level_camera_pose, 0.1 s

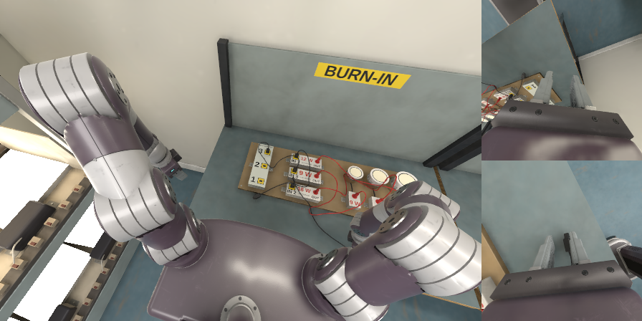R 495 851 108, 37 90 -25, -55 0 -84, 32. L -231 624 348, 16 98 14, -65 0 76, 36. Base. Camera 887, 0 84 54, 100 0 0
R624713277537590475445500416032 L442656337516598514435500576036 B500500500

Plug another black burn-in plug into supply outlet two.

R624713278538589475446500416032
